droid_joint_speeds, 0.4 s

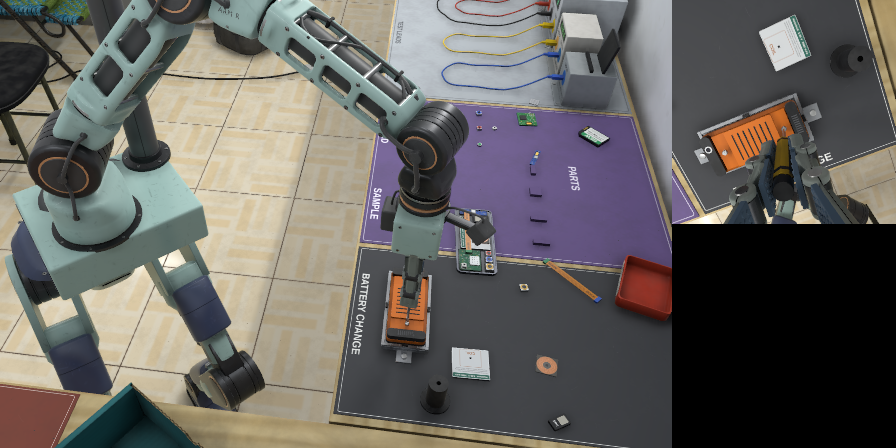R joints -58 35 -32 83 19 67 162, 472 326 112, 0 -1 -100, 66 -75 0, 13. Torso joints 249. Base. Camera 899 -98 856, -58 39 -72, 56 83 0

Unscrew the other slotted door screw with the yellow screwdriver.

[-0.02, 0.01, -0.03, 0.01, 0.02, 0.00, 0.15, 1.00, 0.000, 0.000, 0.000, 0.000]
